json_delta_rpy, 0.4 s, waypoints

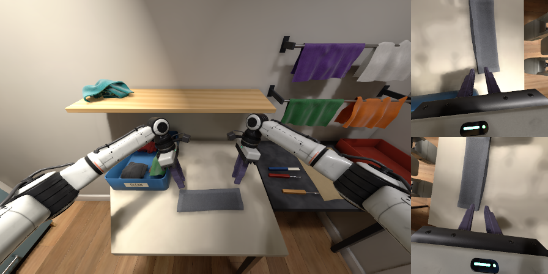R 517 -134 73, -23 20 -95, 97 6 -23, 29. L 498 101 72, -20 -24 -95, -97 -7 23, 29. Base. Head 0 38. Camera 156 0 577, 79 0 -61, 0 -100 0

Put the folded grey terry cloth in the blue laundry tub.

{"right": {"position": {"x": -19.8, "y": -1.1, "z": 33.5}, "rotation": {"roll": 1.2, "pitch": -11.4, "yaw": 0.1}}, "left": {"position": {"x": -18.5, "y": -1.6, "z": 34.1}, "rotation": {"roll": 0.6, "pitch": -11.3, "yaw": 0.1}}}
